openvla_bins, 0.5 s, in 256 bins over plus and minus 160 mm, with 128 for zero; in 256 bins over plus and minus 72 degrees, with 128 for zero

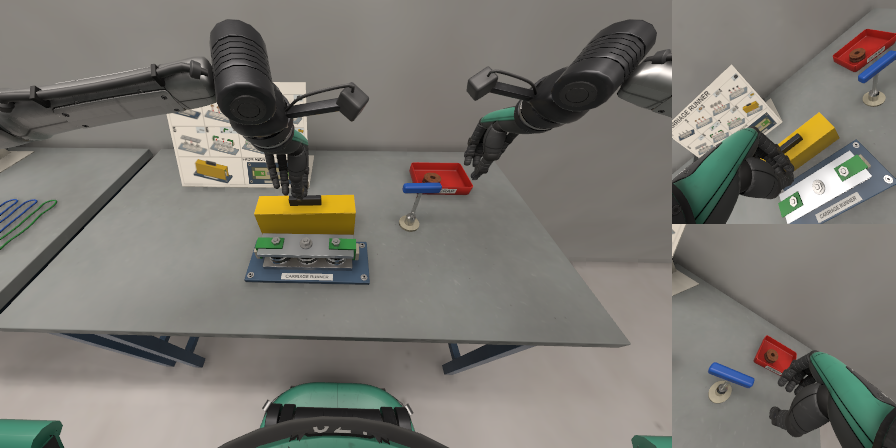R 278 -116 451, 0 65 76, 18 -75 64, 30, tips 15 25 125, 20 70 126, 4 69 125, -13 70 121, -28 71 109. L -66 -59 411, 1 74 67, -2 67 -74, 0, tips 15 -41 124, 21 -51 126, 4 -50 125, -13 -51 122, -27 -53 109. Base. Camera 1288, 0 -65 -76

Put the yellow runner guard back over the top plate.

128 128 128 128 128 128 80 128 128 128 128 128 128 128 128 128 128 128 128 128 128 128 124 119 173 135 127 127 88 127 150 131 129 108 130 128 111 129 128 111 128 128 112 128 128 128 128
